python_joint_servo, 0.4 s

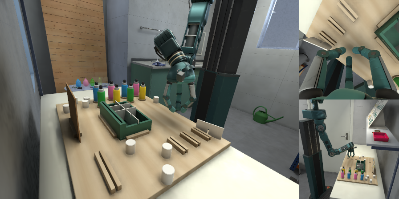R joints -41 11 105 47 -100 113, 300 318 961, -3 12 -99, 53 -84 -12, 21, tips 0 -19 152, 17 10 152, -17 10 152. Torso joints 790. Base. Camera 536 728 1158, -27 -89 -35, -96 27 8
arm.servo_j([-0.719, 0.193, 1.837, 0.814, -1.746, 1.980])
arm.gripper.move(0.021)
arm.move_thumb(0.000, -0.019, 0.152)
arm.move_index(0.017, 0.010, 0.152)
arm.move_middle(-0.017, 0.010, 0.152)
torso.move(0.790)
base.move(0.000, 0.000, 0.000)

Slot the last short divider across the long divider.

arm.servo_j([-0.844, 0.229, 1.755, 0.937, -1.900, 1.740])
arm.move_index(0.016, 0.010, 0.153)
arm.move_middle(-0.017, 0.009, 0.152)
